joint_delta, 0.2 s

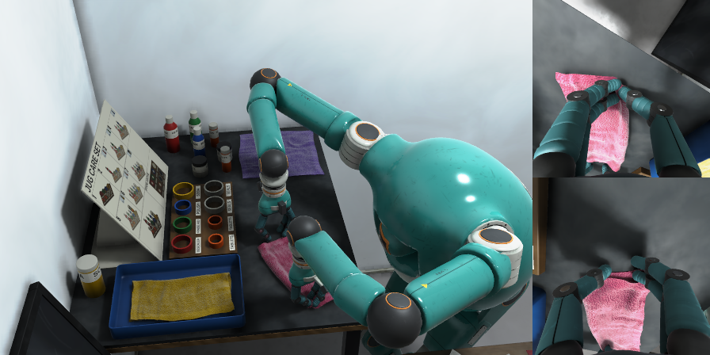R joints 127 97 -91 143 -81 78 67, 358 -247 18, 0 1 -100, -100 -7 0, 28, tips 0 -23 146, 12 21 147, -12 23 147. L joints 129 46 -83 113 -76 81 97, 398 1 23, -9 -1 -100, 99 6 -9, 0, tips 0 5 146, 12 -8 147, -12 -9 146. Torso joints 304. Base. Camera 887 780 1110, -35 -71 -61, -89 46 -3

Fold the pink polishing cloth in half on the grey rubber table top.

R501500501500502502500502t500499500i500501500m500504501 Lt500486493i500512495m500509496
